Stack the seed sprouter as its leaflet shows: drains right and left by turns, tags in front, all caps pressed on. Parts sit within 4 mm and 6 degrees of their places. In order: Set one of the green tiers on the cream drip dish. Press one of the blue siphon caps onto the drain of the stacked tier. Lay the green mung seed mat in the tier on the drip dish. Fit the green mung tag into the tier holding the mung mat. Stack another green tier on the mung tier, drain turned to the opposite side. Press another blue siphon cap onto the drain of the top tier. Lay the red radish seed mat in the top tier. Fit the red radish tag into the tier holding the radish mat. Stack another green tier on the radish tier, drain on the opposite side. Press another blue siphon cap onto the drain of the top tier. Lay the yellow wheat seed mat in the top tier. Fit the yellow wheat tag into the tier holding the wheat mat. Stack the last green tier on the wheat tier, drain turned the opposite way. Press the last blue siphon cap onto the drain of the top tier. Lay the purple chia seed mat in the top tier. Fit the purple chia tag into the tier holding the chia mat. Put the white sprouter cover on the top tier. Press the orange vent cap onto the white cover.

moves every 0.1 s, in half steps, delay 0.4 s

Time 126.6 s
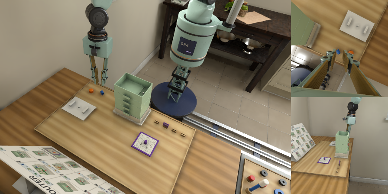C547 R451668434496599485401499516026e501482482

R498516507484462497500
R498532507484460497500
R499554504482456496500
R499566504483458493500
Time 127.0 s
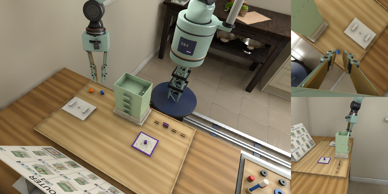C547 R450665435501597476400499493026e498480488

R499562503487470494500
R500546500491482497500
R500522500496492499500
R501506502
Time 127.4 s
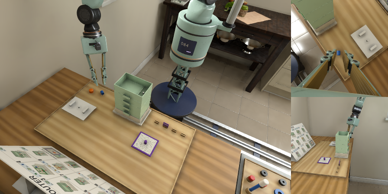C547 R450674437513594467407499463026e488488492

hold
hold
R500514500
R502524499500502500500
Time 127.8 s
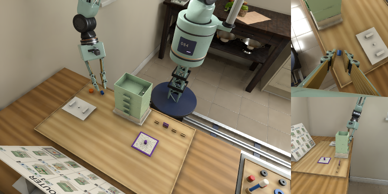C547 R450682437519591464412500452026e480499493

R502532499
R502530499
R500520500
hold
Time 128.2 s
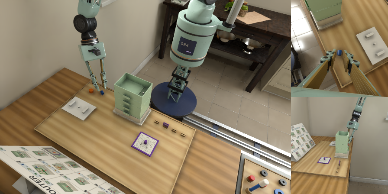C547 R450683437519591464412500452026e480499493

hold
R500502500498500501474
hold
hold
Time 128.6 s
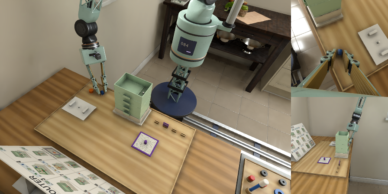C547 R450688437519591464412500453026e478504491

hold
hold
hold
hold
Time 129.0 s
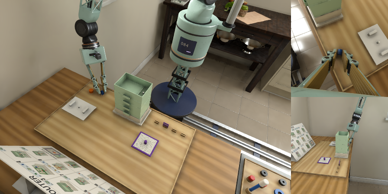C547 R450688437519591463412499453022e477504492

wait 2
R499482498504502501500
R499462498508506504500
R499442498517510507500
R499438496523514511500
R497442492527514510500
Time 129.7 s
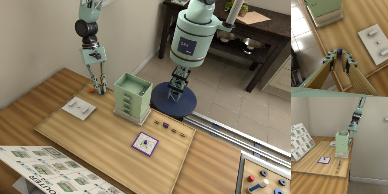C547 R450688437519591463412499453016e477504492

R497452491526514508500
R494462487524512509500
R492466484524512509500
R494468481526514508500
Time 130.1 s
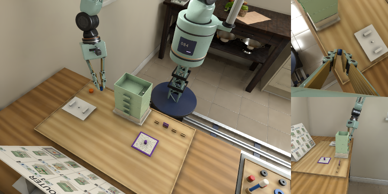C547 R450678436512595471409499459016e486493490

R490474478528514508500
R490478476530512509500
R492488475540506512500
R494496475549502515500
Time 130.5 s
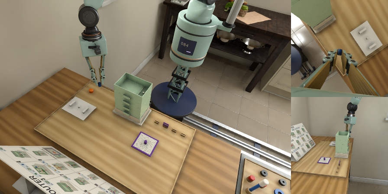C547 R449669434505599486405500468016e496486483

R494506475554500518500
R498516475556500517500
R503526478556498517500
R508536480554498518500
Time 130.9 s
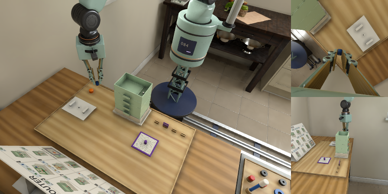C547 R448664429500600507403501476016e503488473

R512542485549498515500
R513546489545498515500
R516548491542498513500
R516544492542498511500
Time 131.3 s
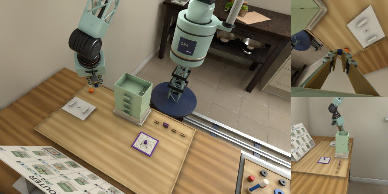C547 R447666424491590543403502477016e509506451

R515542493540498512500
R511540496540498512500
R511538496535498511500
R509538497530498509500
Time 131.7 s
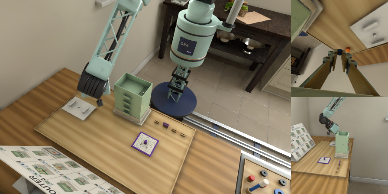C547 R450675422484571569403501477016e513534434

R508526499521498506500
R504514501511498503500
hold
hold
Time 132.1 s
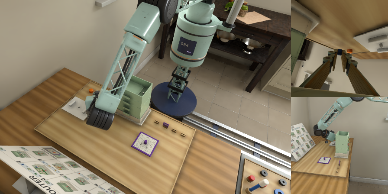C547 R453683420480550585403500477016e517563425

R500502500
R498506501
R497512499
R497514499
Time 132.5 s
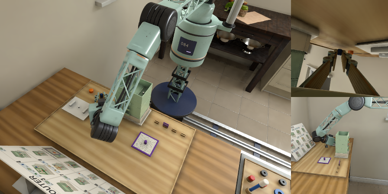C547 R454686420478540589403500476016e519576422

R500512500500500500511
R500508500
hold
hold
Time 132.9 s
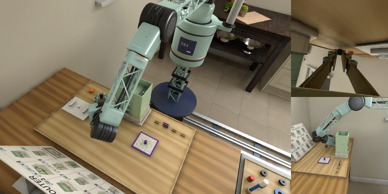C547 R454687420478541589403500476016e519577422

hold
hold
R499486503497500499500
R497468503496498499500
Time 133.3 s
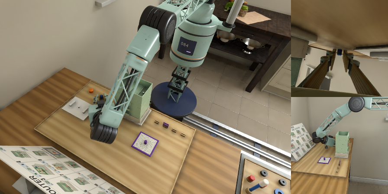C547 R454689420479541589403500476028e519579422

R491454503486496496500
R487452504477494493500
R482446508472494492500
R482440510470494491500
R484434509469494489500
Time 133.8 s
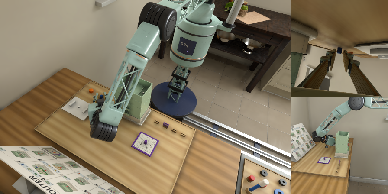C547 R453687420478541588403500476028e519574423

R485430511471494489500
R488438508468494487500
R496446508466492486500
R501446510464492487500
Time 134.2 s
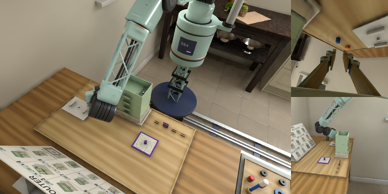C547 R450675422475557578405500470028e517546428

R509458508461490484500
R519484506452488476500
R523522507446486472500
R516568503446486472500
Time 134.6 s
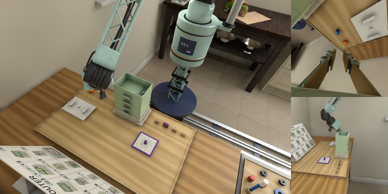C547 R448664424476572565406500465028e517516440

R508594499453488472500
R502590499460490475500
R500568500468492481500
R497548499477496487500
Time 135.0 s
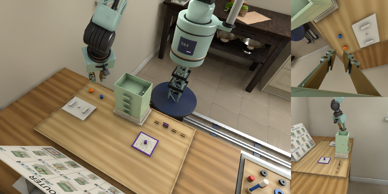C547 R451659426482593533411499455028e515492457

R497532499487498492500
R500516500
hold
hold
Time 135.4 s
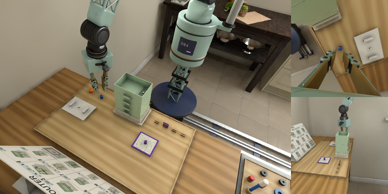C547 R452676426496600506415499448028e503494466

hold
hold
hold
R502500499
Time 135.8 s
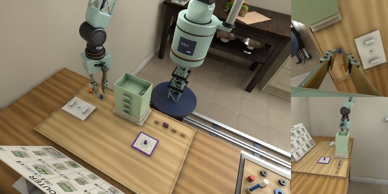C547 R452680425499600500415499447028e500496468

hold
hold
hold
R499514498
R499526498
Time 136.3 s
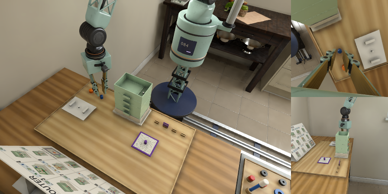C547 R452680425499600500415499447028e500496468

R499534498
R499528498
R500518500
hold
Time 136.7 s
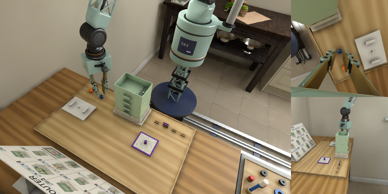C547 R452682425500600500415500447028e499497468

hold
R500498500500500500472
hold
hold
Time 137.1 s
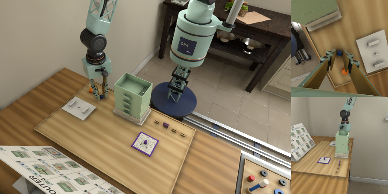C547 R452687425500600500415500447028e498501466

hold
hold
hold
hold
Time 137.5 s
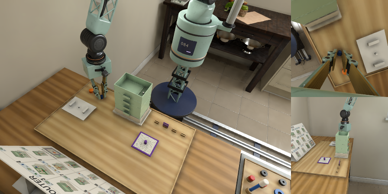C547 R452687425500600500415500447019e498501466

hold
R500480500
R500456500500496500500
R502424499499492498500
R500404500499490498500
R500386500501488497500
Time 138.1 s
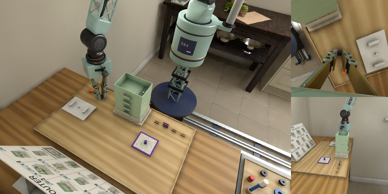C547 R452687425500600500415500447016e498501466

R500378500502486499500
R507378496502484499500
R518380490501484497500
R541392478501484497500
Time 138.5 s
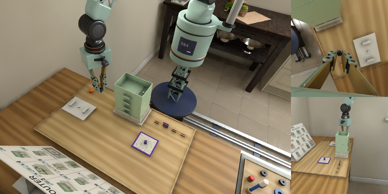C547 R452670425499600499419499442016e502491471

R566408465503484497500
R590432455504484499500
R603452449502484499500
R608466445501484497500
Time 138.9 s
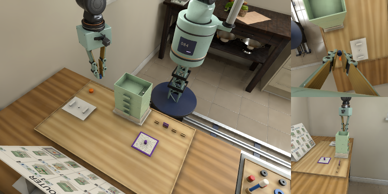C547 R455644424499600498426498433016e512474478

R610466444501486496500
R609468442501486496500
R608470445499486496500
R601486449499484496500
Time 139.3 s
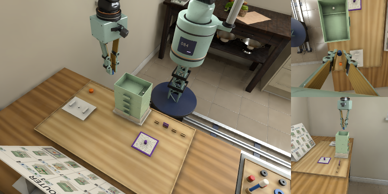C547 R471631415498600499433498426016e528463478

R590508455499484496500
R568544465499484496500
R545568477499486496500
R521570489499490496500
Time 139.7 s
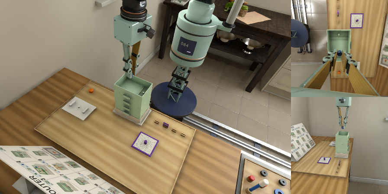C547 R497624402498600500442499419016e543457474

R508554497499494498500
R500530500
hold
hold
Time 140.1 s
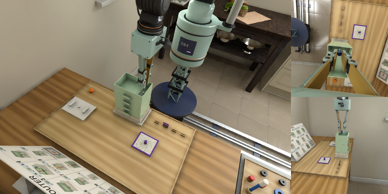C547 R510633396499600500451500413016e549460466

hold
R500508500
R500516500
R500518500
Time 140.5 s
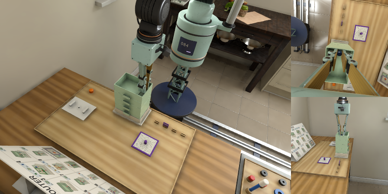C547 R510638396500600500453500412016e547464463

R500516500
R500512500
R500514500
R500514500
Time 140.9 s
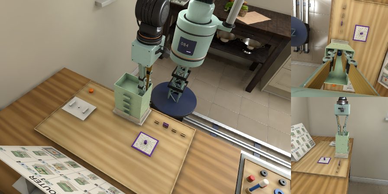C547 R510641396500600500453500412016e547465462

R500516500
R500522500
R500526500
R500526500
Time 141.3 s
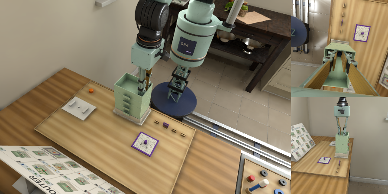C547 R510643396500600500453500412016e546466460

R500524500
R500512500
R500502500
R500496500
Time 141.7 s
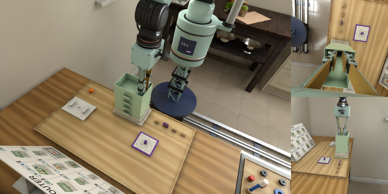C547 R510644396500600499453499412017e546467460

R500494500
R500492500
hold
hold
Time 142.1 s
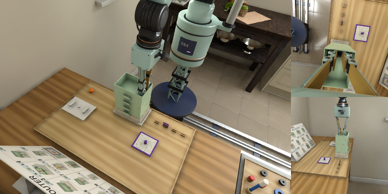C547 R510644396500600500453500412016e546467460

hold
hold
hold
hold
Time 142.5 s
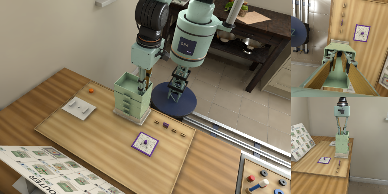C547 R510643396500600500453500412016e546466461

R498498501
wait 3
R500506500
R500510500500500500510
hold
hold
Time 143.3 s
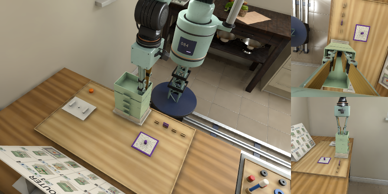C547 R510643396500600500453500412016e546466461

hold
hold
hold
hold
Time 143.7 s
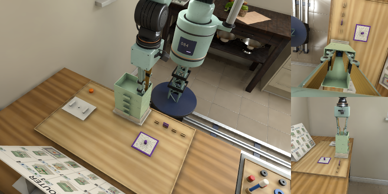C547 R509644396500600500453500412027e546467460

R500482500
R500460500500504500500
R500434500500510500500
R501422497500518500500
R503432484500520500500
R506456468500520500507
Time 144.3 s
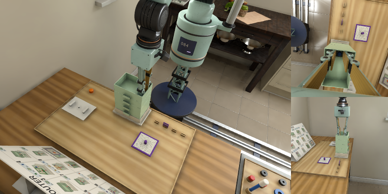C547 R510643396500600500453500412027e546466461

R509496440502522499500
R513524418501524497500
R516542398500526500500
R518550389500526500500
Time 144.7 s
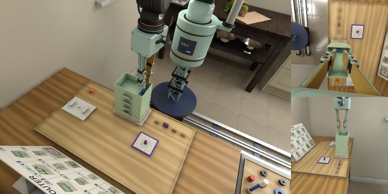C547 R510630395500600499445499417027e550459467

R521552386498526501500
R518558391496528501500
R514568417494528502500
R509584446494526502500
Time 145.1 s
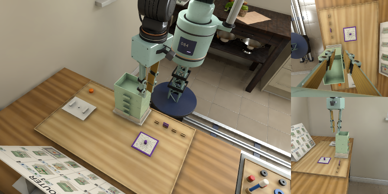C547 R512630379500600500430500429034e551467457

R504606475494526502500
R501620491494526502500
R500622500496526499500
R499612503496524499500
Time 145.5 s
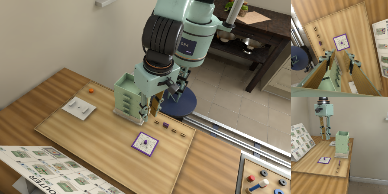C547 R516640359500600502418501443034e552484441

R499586503496518501500
R501558502496510501500
R501530502496504501500
hold
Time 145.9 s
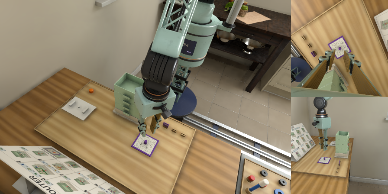C547 R517666354500600502408501462034e549499431

hold
hold
R499516498
R499530498
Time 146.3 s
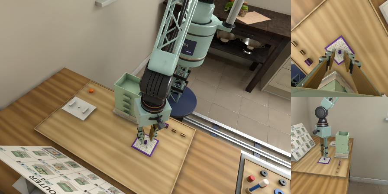C547 R517679354500600500404500470034e547507427

R499540498
R500536500500502500500
R501522502
R500508500500500500500
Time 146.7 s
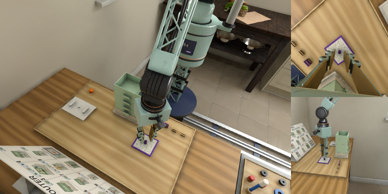C547 R516679354500600499404500470034e547508427

hold
R500500500500500500474
hold
hold
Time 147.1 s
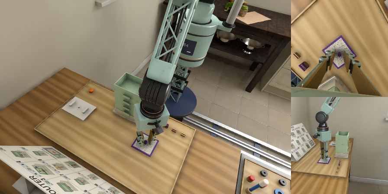C547 R516687354500600500404500471034e546513425

hold
hold
hold
hold
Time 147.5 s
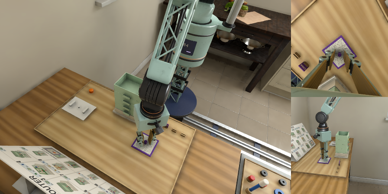C547 R516687354500600500404500471032e546513425

hold
R500480500
R500458500
R500428500
R499410498
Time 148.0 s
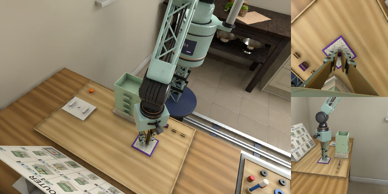C547 R516687354500600500404500471012e546513425

R500394500
R500384500
R500380500
R499380503
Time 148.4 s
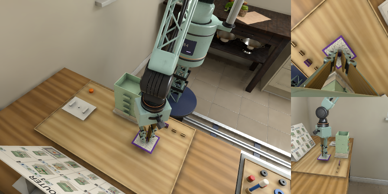C547 R516677354499600499404499471012e547507428

R498382507
R494386515
R482400535
R472424560
